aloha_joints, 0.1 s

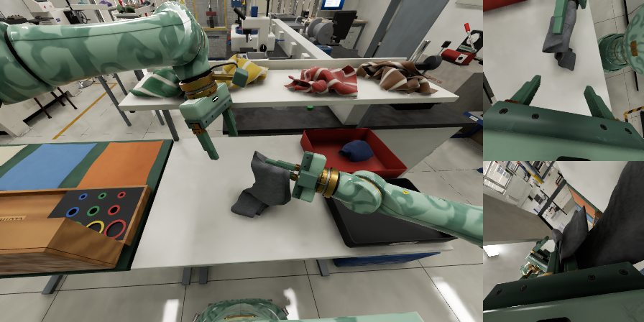R joints 47 66 -64 131 -116 0 -59, 442 -92 187, 47 88 -7, -53 22 -82, 5. L joints 116 23 -94 92 147 -96 -23, 473 24 243, -15 -27 -95, -87 48 0, 85. Torso joints 273. Base. Head -3 48. Camera 172 -4 506, 67 -3 -74, -5 -100 0
[2.019, 0.402, -1.648, 1.604, 2.572, -1.674, -0.394, 0.77, 0.821, 1.143, -1.109, 2.290, -2.021, -0.007, -1.038, 0.05, 0.273, 0.000, 0.000, 0.000, -0.051, 0.836]

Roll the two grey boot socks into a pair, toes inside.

[2.019, 0.402, -1.648, 1.604, 2.572, -1.674, -0.394, 0.77, 0.815, 1.141, -1.103, 2.289, -2.015, -0.054, -1.048, 0.00, 0.273, 0.000, 0.000, 0.000, -0.054, 0.838]
